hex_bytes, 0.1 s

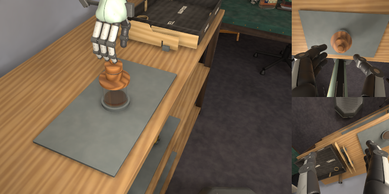R 257 216 873, 0 100 0, -72 0 -70, 126, tips 0 -75 145, 23 74 147, 0 74 147, -23 74 147. L -74 365 619, -2 100 -5, 43 6 90, 69, tips 0 44 145, 23 -43 147, 0 -43 147, -23 -43 147. Base. Camera 576, 2 66 75, 100 -3 0

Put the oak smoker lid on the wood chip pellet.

8008008008008008000008008008008008008008008008008008008007A67B5804800800800728800800800800800800800800800800800800800800800
